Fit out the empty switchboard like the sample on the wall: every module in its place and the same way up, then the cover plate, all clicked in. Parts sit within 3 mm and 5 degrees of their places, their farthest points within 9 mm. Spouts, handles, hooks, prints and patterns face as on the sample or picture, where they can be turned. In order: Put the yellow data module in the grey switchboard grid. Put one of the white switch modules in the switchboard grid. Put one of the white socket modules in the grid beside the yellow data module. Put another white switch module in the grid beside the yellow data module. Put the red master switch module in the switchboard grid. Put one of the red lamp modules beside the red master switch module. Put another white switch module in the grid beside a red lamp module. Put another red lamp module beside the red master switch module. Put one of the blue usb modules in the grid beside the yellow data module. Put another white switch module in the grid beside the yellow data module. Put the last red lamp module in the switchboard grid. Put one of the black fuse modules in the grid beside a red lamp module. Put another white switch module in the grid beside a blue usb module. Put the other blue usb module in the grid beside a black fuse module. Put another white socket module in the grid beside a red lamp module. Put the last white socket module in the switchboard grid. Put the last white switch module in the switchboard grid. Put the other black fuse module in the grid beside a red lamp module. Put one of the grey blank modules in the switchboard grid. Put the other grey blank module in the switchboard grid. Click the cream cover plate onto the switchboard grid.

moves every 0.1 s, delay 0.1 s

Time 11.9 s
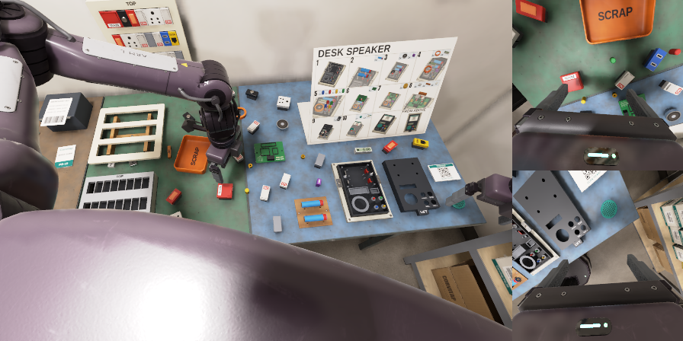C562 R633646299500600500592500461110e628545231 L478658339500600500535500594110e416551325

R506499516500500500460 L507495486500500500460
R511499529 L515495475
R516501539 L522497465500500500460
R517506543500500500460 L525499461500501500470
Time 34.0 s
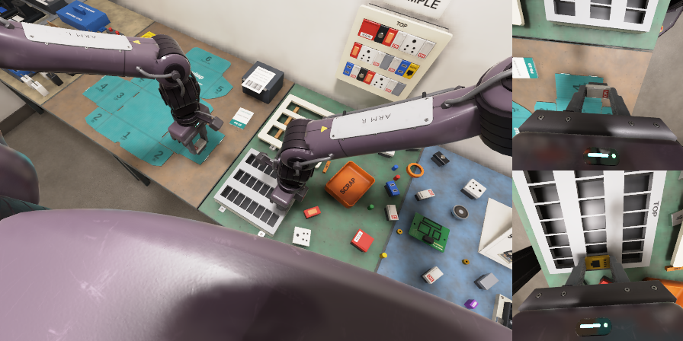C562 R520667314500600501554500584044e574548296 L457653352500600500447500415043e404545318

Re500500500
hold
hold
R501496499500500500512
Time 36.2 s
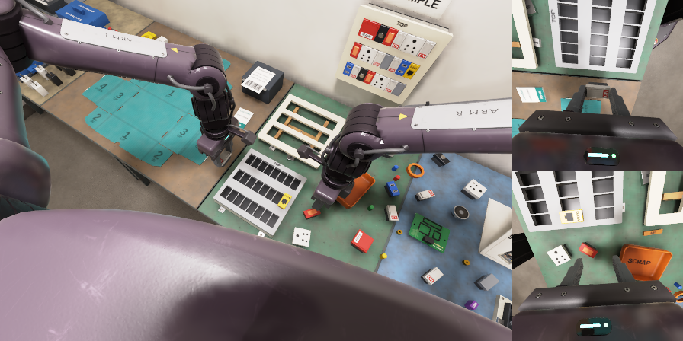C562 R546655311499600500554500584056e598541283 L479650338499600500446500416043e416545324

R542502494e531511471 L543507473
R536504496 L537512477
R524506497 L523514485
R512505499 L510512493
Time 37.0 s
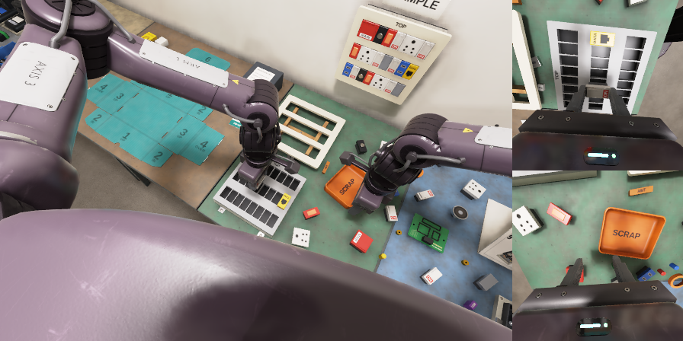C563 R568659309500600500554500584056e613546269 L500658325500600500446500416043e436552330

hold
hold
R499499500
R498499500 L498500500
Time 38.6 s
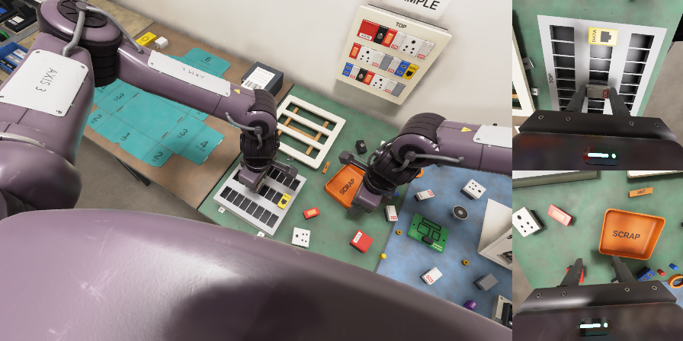C562 R567659309500600500554500584056e613546269 L500664325500600500446500416043e437556330

L500511499
L500512499
L500512499
L500513499
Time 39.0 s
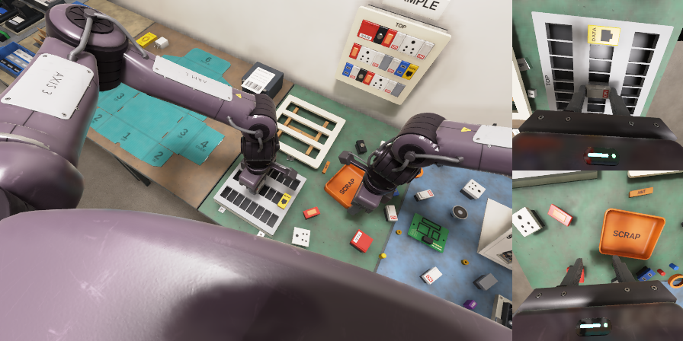C562 R567659310500600500554500584056e613546270 L500668326500600500446500416043e438558330

hold
L499510499
L499504499
L499497499
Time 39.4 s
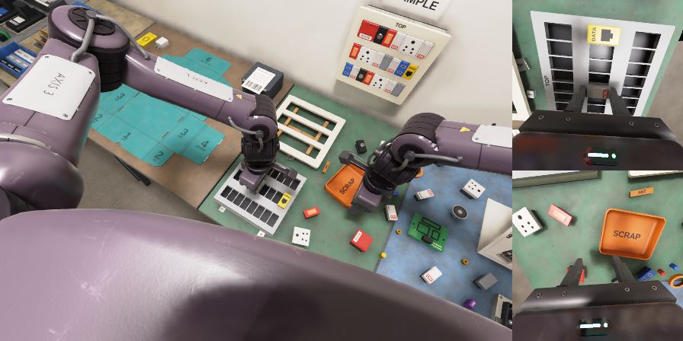C562 R568659310500600500554500584056e613546271 L500668326500600500446500416043e439558331

L500496499
hold
L500496499
hold
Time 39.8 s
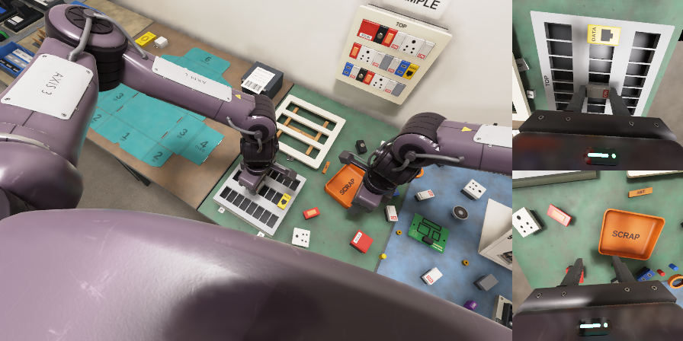C563 R567659309500600500554500584056e613546269 L500668325500600500446500416043e438558329

L500496499500500500512
hold
hold
hold
hold
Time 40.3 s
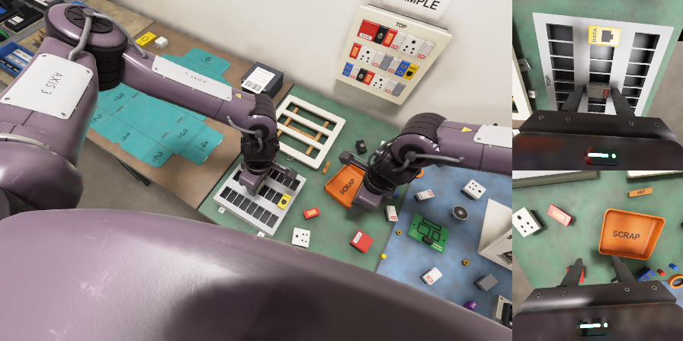C563 R567659309500600500554500584056e613546269 L500667325500600500446500416054e438557329

hold
L499500499
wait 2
L499500498
hold
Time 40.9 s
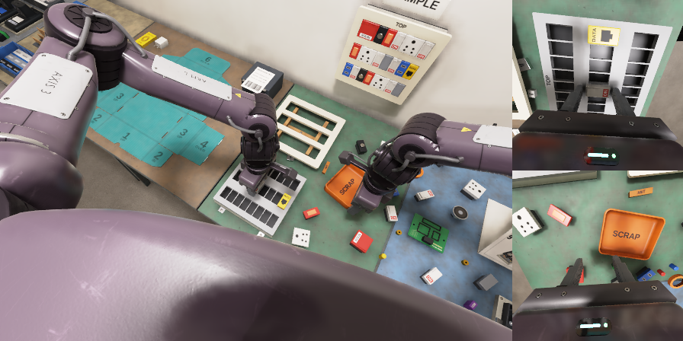C562 R567659309500600500554500584056e613546269 L500667325500600500446500416055e438557330

hold
hold
R504496500500502500500 L499491499
R511493501500505500500 L500483497500499500500
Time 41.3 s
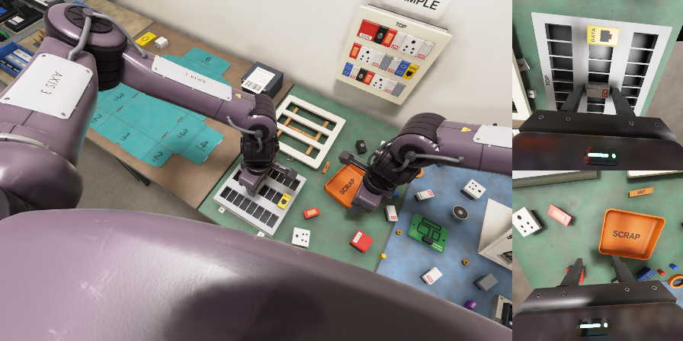C562 R567659309500600500554500584056e613546269 L500667325500600500446500416055e438557330

R524492503500509500500e510501486 L508478489501492500500
R537494506500513500500e515506479 L517477479501486500500
R546497507500515500500 L526483468500483500500e526500502
R548498507500515500500 L531491461500483500500
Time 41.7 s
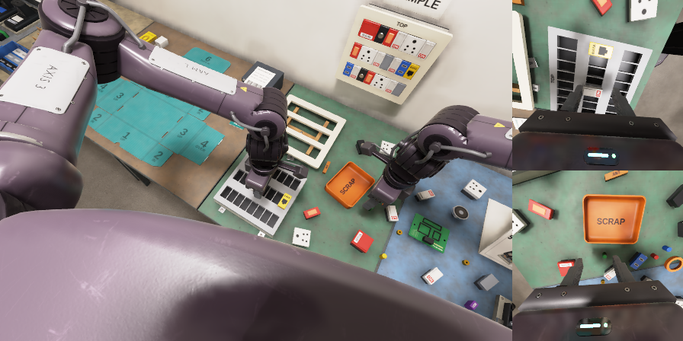C562 R578656311500600500564500576056e618546263 L504658321500600501456501410055e440554330

R548499508500515500500 L533497459500483500500
R548499508500515500500 L533500459499484500500
R547499508500515499500 L532503460500483500500e546510492
R546500508500515499500 L530506461500483500500e546504490
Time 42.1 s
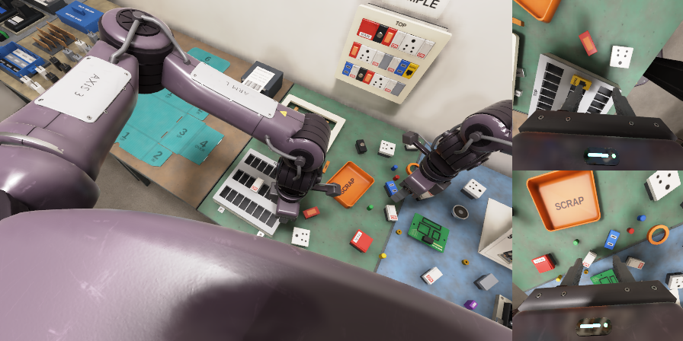C562 R602655316499600500582501557056e621546256 L520656301500600500483500401055e455559330

R545504507500515500500 L524513468500484500500
R543508507500516500500 L517518477500485500500
R533513506500515499500 L508517487500489499500
R521517505500513499500 L502514495500492499500
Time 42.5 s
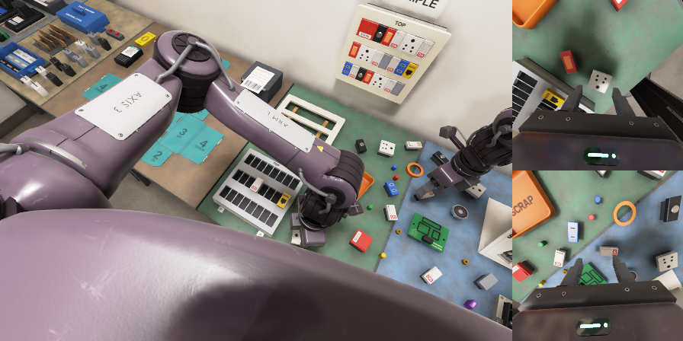C562 R621658319499600500593501536056e621548256 L529662289499600500507500400055e471564325

R510515503500509499500 L499508499500486499500
R503511500501505499500 L499501500500478499500
R501505499 L499499499500470500500
R500501498500501500500 L499499498500463500500e501499500
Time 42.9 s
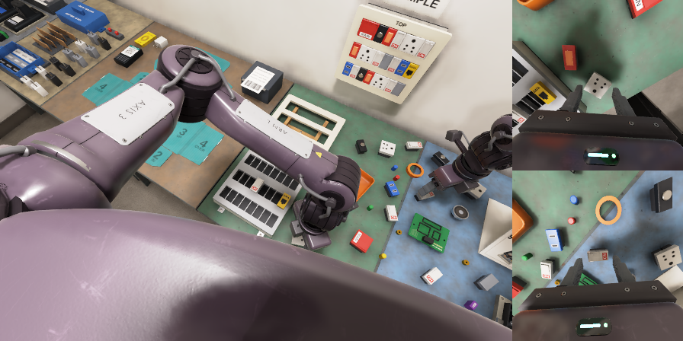C562 R626664320500600500597500525056e619553258 L530665288500600500527500404055e472568323

L499499499500461500500
R498499499 L499499500500461500500e501499500
L498500500500460500500e501499500
L498499499500462500500
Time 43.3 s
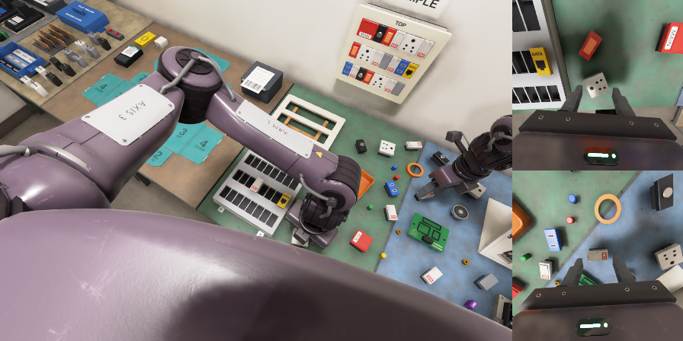C562 R626665320500600500597500524056e619553259 L530665289500600500576500435055e471569323

L498499499500470500500e499501500
L499500499500479500500e504495500
L500500499501489500500
L499499499
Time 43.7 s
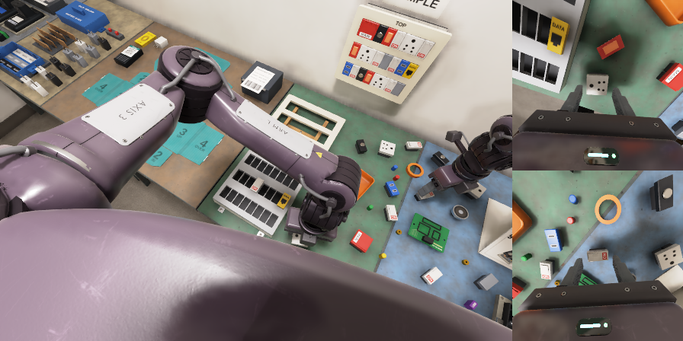C562 R626665320500600500597500524056e619553258 L530665288500600500597500477055e472568323

hold
hold
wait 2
L499500500
R498498499
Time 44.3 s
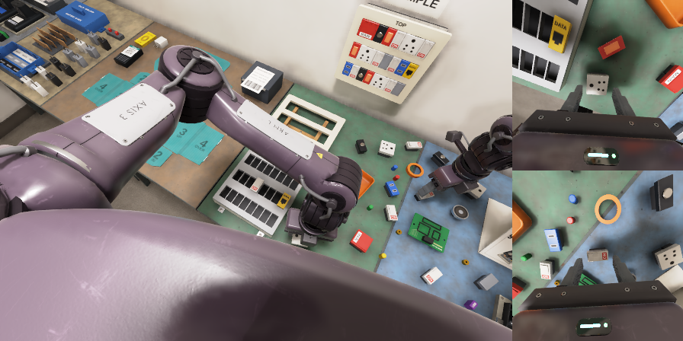C562 R626665320500600500597500524056e619553258 L530665288500600501598500478055e472568323

L498499500
hold
hold
hold
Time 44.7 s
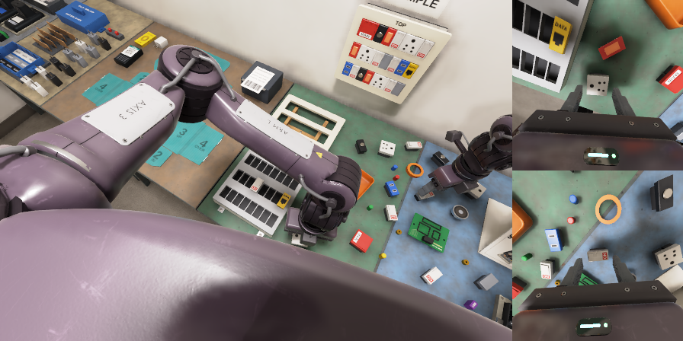C562 R626665320500600500597500524056e619553258 L530665289500600501598500478055e472568323

R499507499 L499508499
R499515499 L499515499
R498517499500499500500 L499517500
R498514500 L499514500500501499500
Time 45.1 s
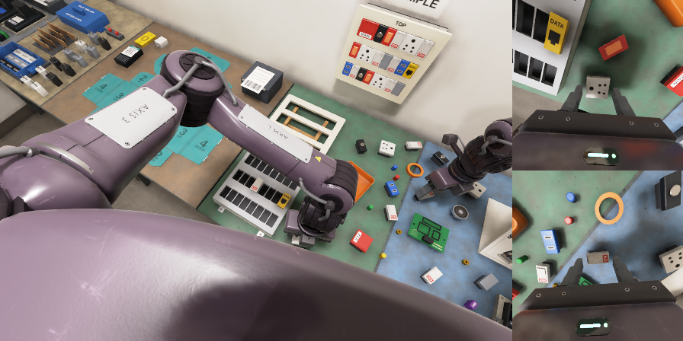C562 R626669320500600500597500524056e618555260 L530669289500600500598500478055e472570323

R499507500 L498508500
R499501499 L498502499
hold
R499499499
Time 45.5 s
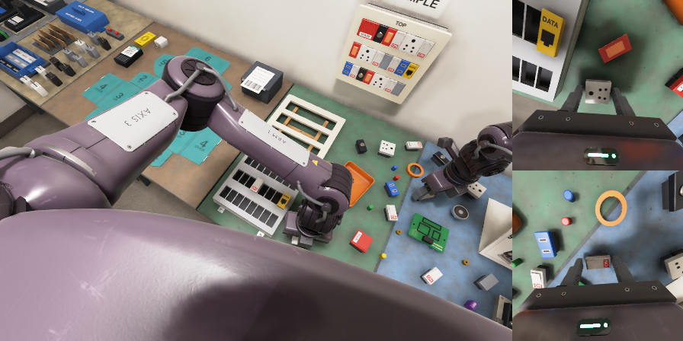C562 R626673320500600500597500525056e617557261 L530673289500600500597500477055e472572322

hold
hold
R499498499500500500460 L499499500500500500460
R499498499500500500460 L499499500500500500460
R499499499500500500460 L499499499500500500460
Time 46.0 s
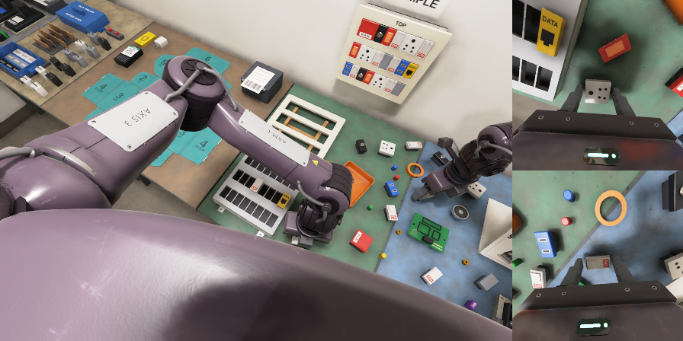C562 R626672320500600500597500525056e617557261 L530672289500600500597500477055e472572322

hold
L499500499500500500460
R498498499500500499460 L499500499500500500490
R498498499500500499490 L499500499500500500490
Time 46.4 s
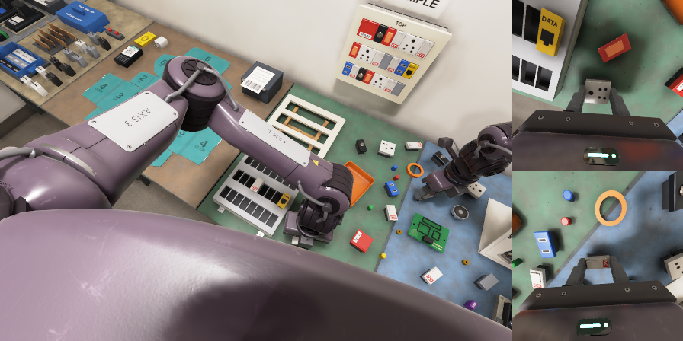C562 R626673321500600500597500525044e617558261 L530672289500600500597500477043e472572322

R499499499500500500490 L499500499500500500490
R499499499500500500490
R499499499
hold
hold
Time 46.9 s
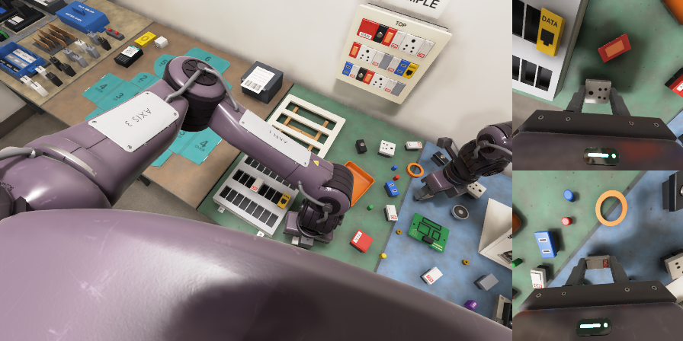C562 R626673321500600500597500525044e617557261 L530672289500600501597500477043e472572322

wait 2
R499490499 L498492500
R498480499500502500500 L498482500500502500500
R494468500501508500500 L497474501500509500500e499480507
R489461499500514500500 L495469502500516500500
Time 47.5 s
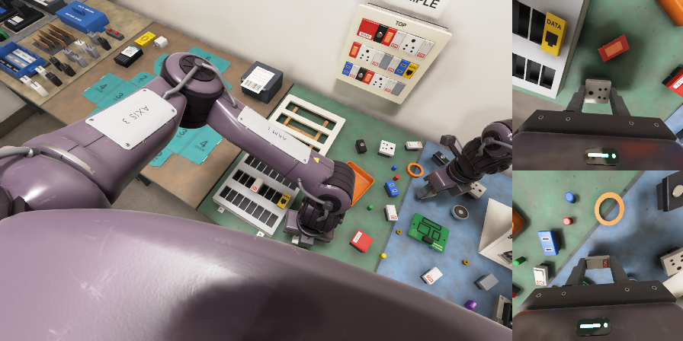C562 R626669321500600500597500524044e618555259 L530669289500600500597500476043e471570323

R480462500500517500500 L492470505500518500500
R470469500500518500500e502488498 L488474508500519500500
R461479501499519500500e498493504 L484479512500519500500
R453487504499519500500e494498511 L481483515500519500500
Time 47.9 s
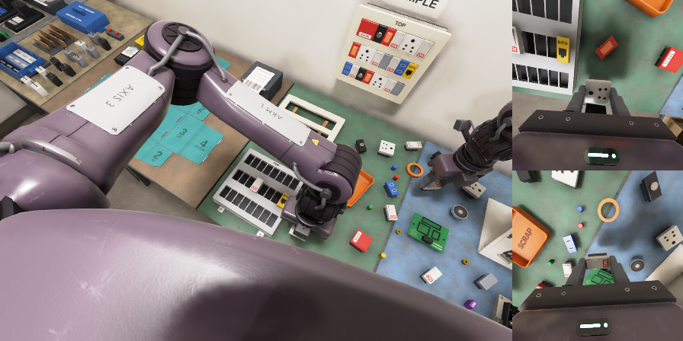C562 R620655321500600501600500503044e621549255 L527658291500600500589500455043e468559327

R448495503499518500500 L478488518500519500500
R446497503500517500500 L475491521500519500500
R445500502500517500500 L472496523500519500500
R446499503500517500500 L470498524500519500500
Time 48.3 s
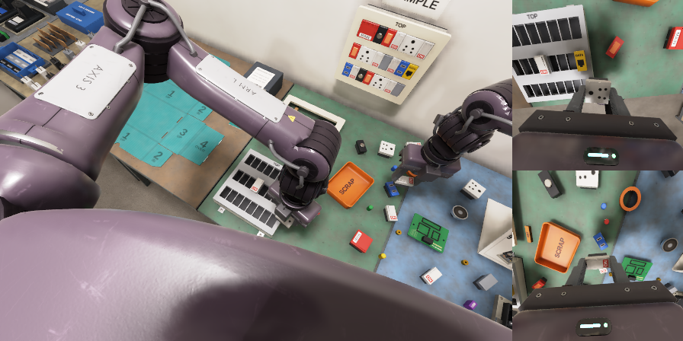C562 R599651322500600500597500475044e619550260 L519652298500600500572500431043e458552330

R446500502500516500500 L469499524500519500500
R446499503500517500500 L469499525500519500500
R446499503500517501500e478507527 L469499525500519500500
R446499503500517501500 L469499525500519501500
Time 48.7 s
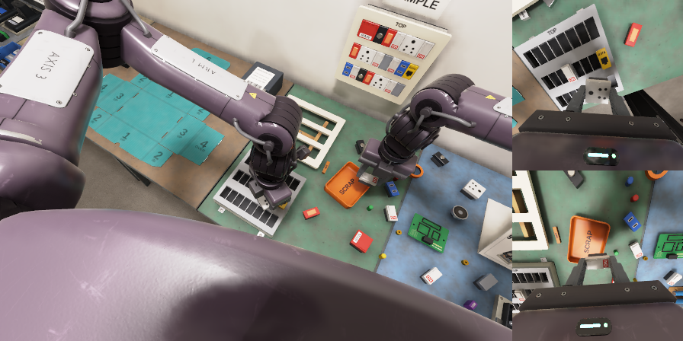C562 R573651324500600500586500449044e613554269 L505651310500600500546500411043e443547331

R446499503500517500500 L469500525500519501500
R447499502500517500500e468499529 L470499525500519500500
R447501502501517500500e465499528 L469500525500519500500e473489493
R449503503501517500500 L469500525500519500500e474492492
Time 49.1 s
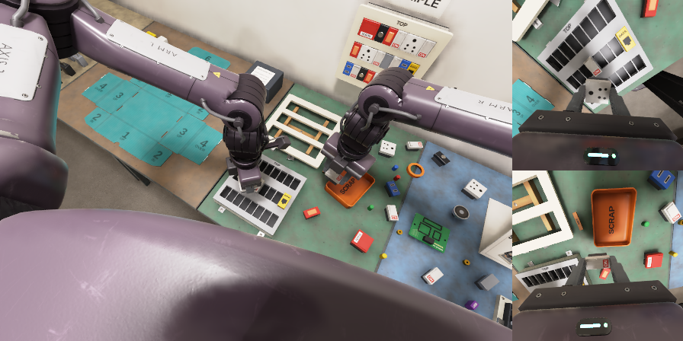C563 R550650325500600500570500429044e601554280 L492650322500600500518500402043e429542329

R456508502500517500500 L471500524501520500500e473500491
R467512501500515500500 L472501523501519500500e473506490
R480513500500511501500 L475502521500518500500e478508491
R492511500500509501500 L480504517500516501500e486508494
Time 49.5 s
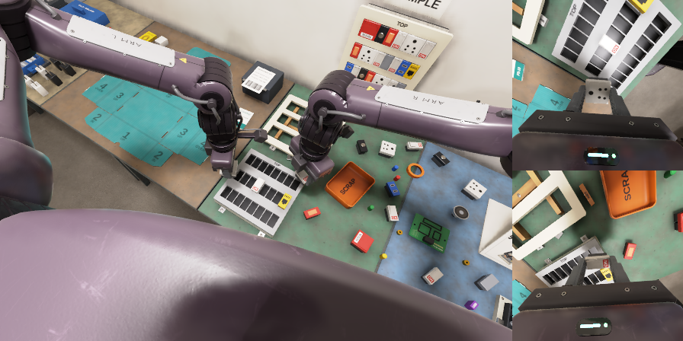C563 R531654327500600500550500414044e588559288 L479651333500600500489500401043e417542324

R500506499501515500500 L488505510500512501500
R502502498501524500500 L494505505500508500500
R501499498500534500500e498500501
R501499499500540500500
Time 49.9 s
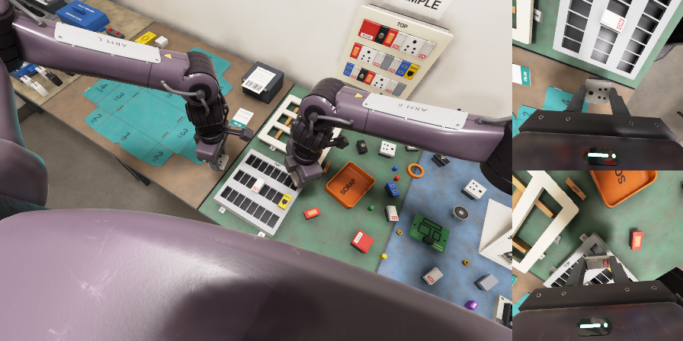C563 R528657327500600500528500404044e586563288 L472654338500600500471500404043e412544322

R500499499500543500500e499498501
R501500498500542500500
R501499499500533500500e499502500
R501499499500523500500e498499501
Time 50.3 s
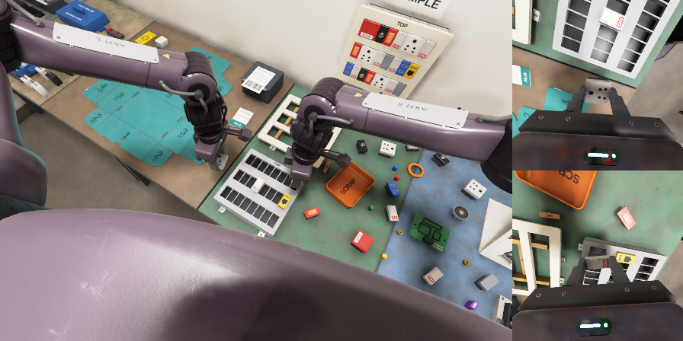C563 R528657327500600500466500406044e586563289 L472653339500600500470500405043e412544322

R500499499500512500500
hold
hold
hold
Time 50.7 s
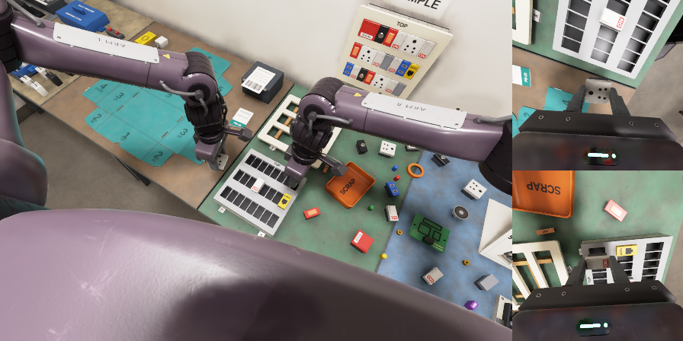C563 R528657327500600500446500416044e585563289 L472654339500600500470500405043e412544322

hold
R502499498
R503499498 L502499498
hold
L502499498
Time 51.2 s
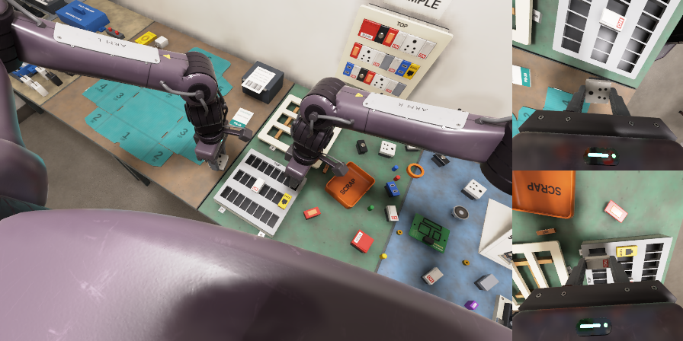C563 R529657327500600500446500416044e586563289 L472654339500600500470500405043e412544322

hold
hold
R501506498
R502513498
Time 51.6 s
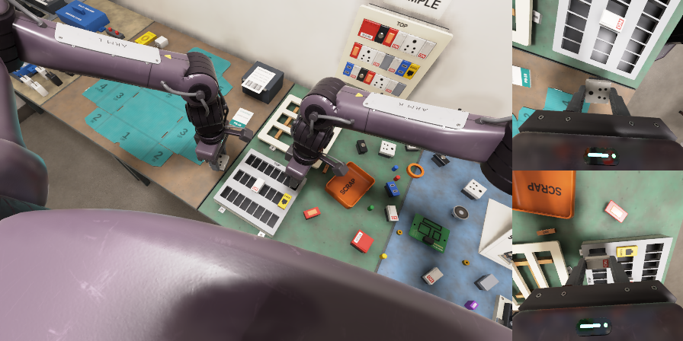C563 R529657327500600500446500416044e586563289 L473654338500600500470500405043e412544322

R502512498
R501508498
R500507498
R500507498
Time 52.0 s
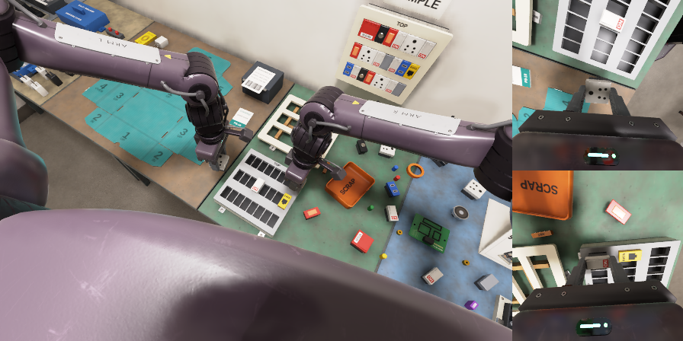C563 R529663327500600500446500416044e585565288 L473654338500600500470500405043e412544322

R501507499
R501509499e496502501
R501511498e496503501
R501512498
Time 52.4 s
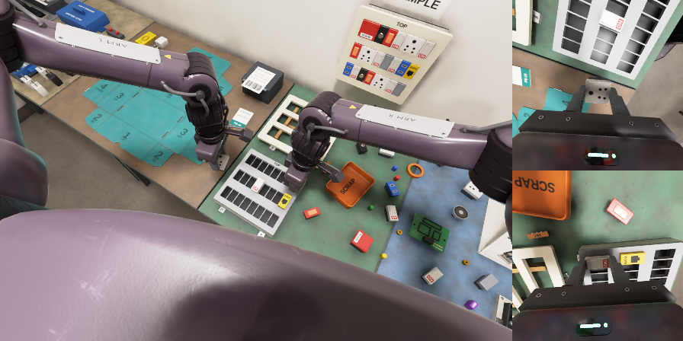C562 R529666327500600500446500416044e585567289 L473654339500600500470500405043e412544322

R501513498
R501514498
R501512498
R501511498
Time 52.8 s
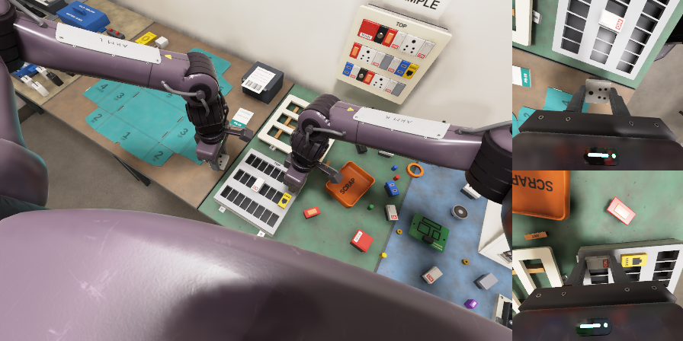C562 R529667328500600500446501416044e584567290 L473654339500600500470500405043e412544323

R501504498
R501498498
R501497498
R500496498
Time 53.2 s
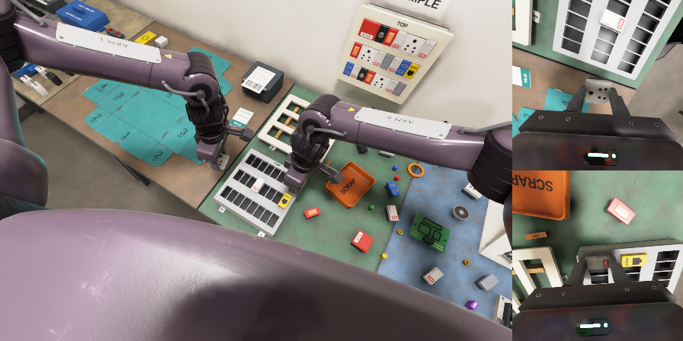C562 R529667327500600500446501416044e584567288 L473654339500600500470500405043e412544322

hold
hold
R500496498500500500512
hold
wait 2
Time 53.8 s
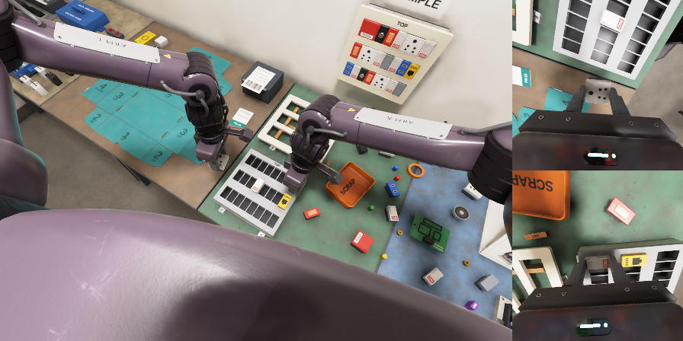C563 R529667326500600500446500416044e584567288 L473653338500600500470500405043e412544322

hold
hold
hold
hold
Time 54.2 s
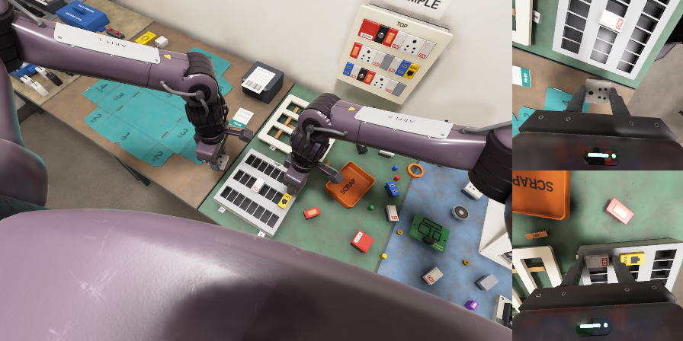C562 R529666327500600500446501416056e585567288 L473653338500600500470500405043e412544322

R501501499
hold
hold
R501490498 L493498503
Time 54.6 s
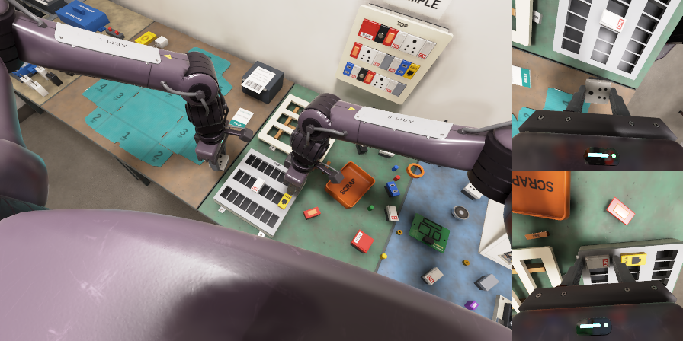C563 R529667327500600500446500416056e584567288 L473654338500600500470500405043e412544322

R501482499 L487498509
R500481499 L486499510
R500484499 L488499508
R501490499 L493499504
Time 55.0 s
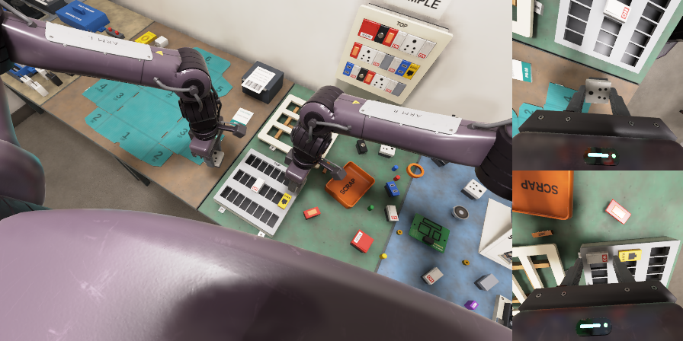C563 R529661327500600500446500416056e586564288 L468653342500600499470500405043e409544320

hold
L501499499
hold
B500499499
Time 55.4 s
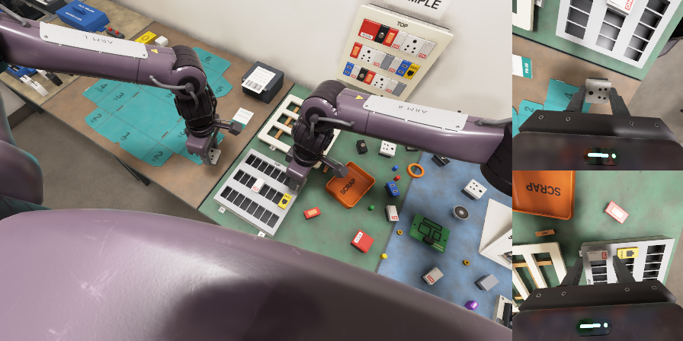C563 R529658327500600500446500416056e586563288 L466653343500600500470500405043e408544320

B499493490
B497481473
B494469456
B492461445
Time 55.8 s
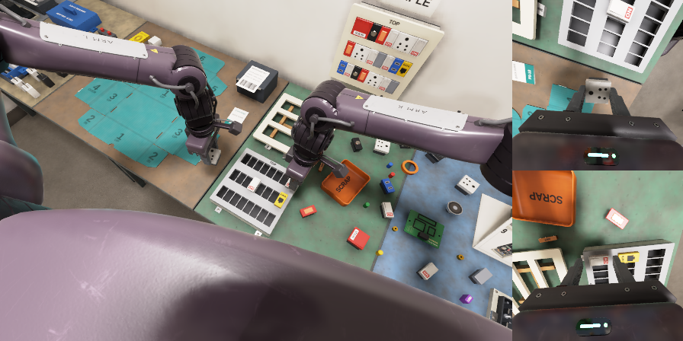C563 R530659326501600500446500416056e591563285 L467654343501600499470500404043e413544320

B491458440
B491459443
B493467453
B496479469
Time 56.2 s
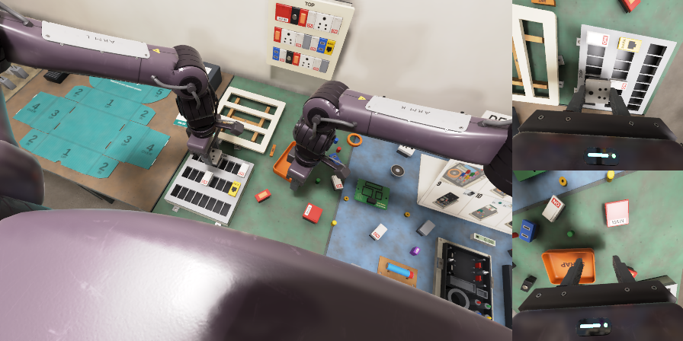C563 R529659326500600500446500416056e585563288 L466653343499600500470500405043e407544320

B498492487
L494502502500500499500
L496501501
hold
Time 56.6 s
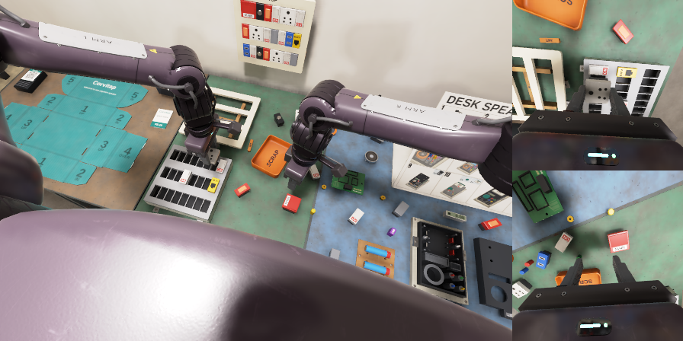C562 R528659327500600500447500415056e584563289 L465653344500600500470500404043e407544320

hold
hold
hold
hold
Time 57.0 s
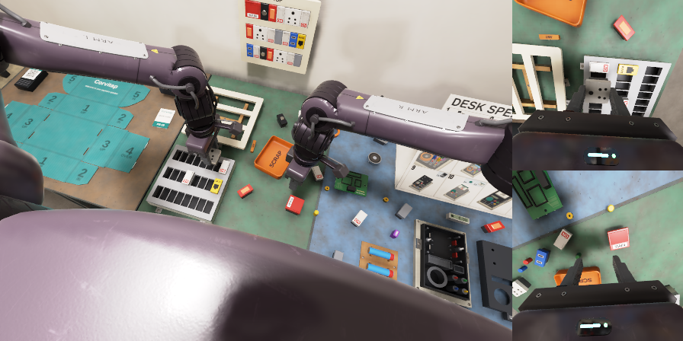C563 R529659326500600500446500416056e587563288 L467653343500600500470500405043e408544320

hold
R499499499
hold
L501503499
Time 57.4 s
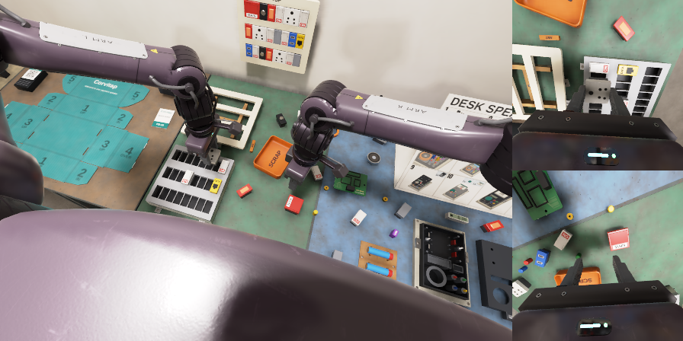C563 R529659327500600500446500416056e586563288 L466653343500600500470500405043e408544320

L500507499
L499508499
L499507499e501507501
L499504499e500507501
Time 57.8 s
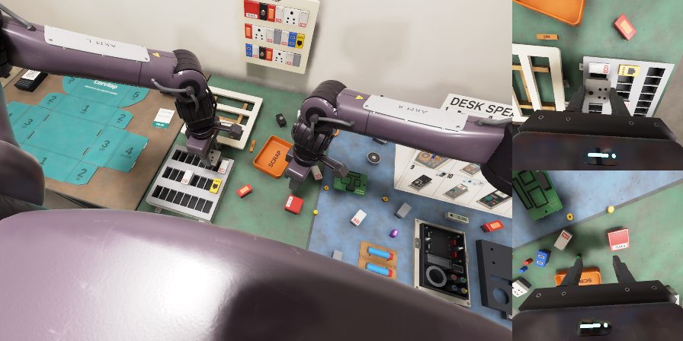C563 R529658327500600500446500416056e586563288 L466656343500600500470500405043e408545320

hold
hold
hold
hold
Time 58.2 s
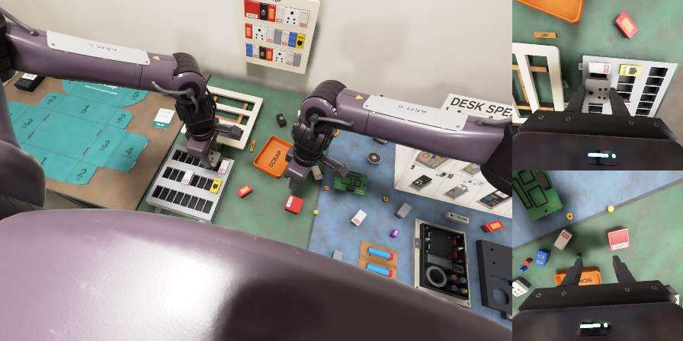C563 R529658327500600500446500416056e586563288 L466657343500600500470500405043e408547320

hold
L502499499
hold
hold
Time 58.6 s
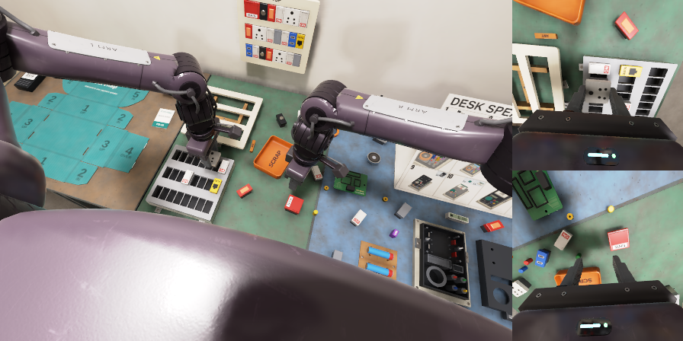C563 R529658327500600500446500416056e586563288 L466657343500600500470500405043e408547320

hold
L501504498
L501510497
L501511498
L500508499
